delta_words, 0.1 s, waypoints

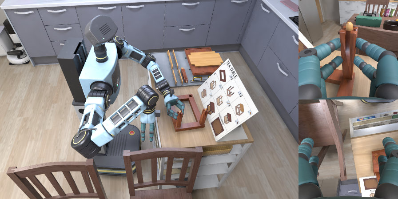R -8 838 562, 0 100 0, 6 0 100, 112, tips 19 -66 131, 19 66 131, -19 66 131, -19 -66 131. L 162 950 717, 37 15 -92, -93 1 -37, 17, tips 19 17 130, 19 -17 130, -19 -18 131, -19 16 130. Base. Camera 1076, 0 75 66, 100 0 0

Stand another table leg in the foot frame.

R right 2 down 1 near 1 L right 2 down 22 near 1 tipaway 1 tipleft 1 close 15t500475488i500536478m500537478r500465478 B500500500
